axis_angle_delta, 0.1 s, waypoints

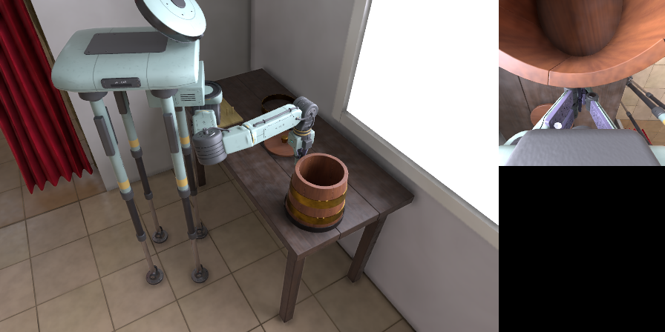R 576 -200 163, 1 -1 -100, -90 -44 0, 0. Base. Camera 293 -1200 1103, 7 72 -69, 100 -8 1

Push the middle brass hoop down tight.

position: 0.0 0.1 -1.2; rotation: 0.61 0.35 -0.71 0.1
base: 0.1 0.0 0.0
